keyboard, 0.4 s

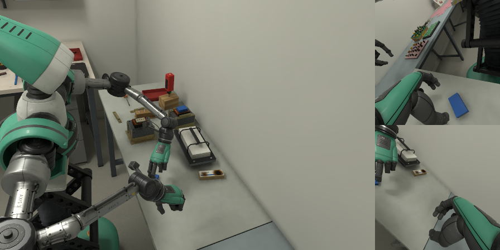R 3 814 617, 0 100 0, 84 0 54, 30, tips 15 25 124, 24 69 126, 6 70 125, -10 40 66, -22 39 59. L -63 920 894, 0 100 0, 29 0 96, 64, tips 15 -7 124, 24 -86 125, 6 -86 125, -10 -40 66, -21 -39 60. Base. Camera 1005, 5 59 80, 100 -8 0

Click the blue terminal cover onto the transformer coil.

L> a12 f44 w17 q1
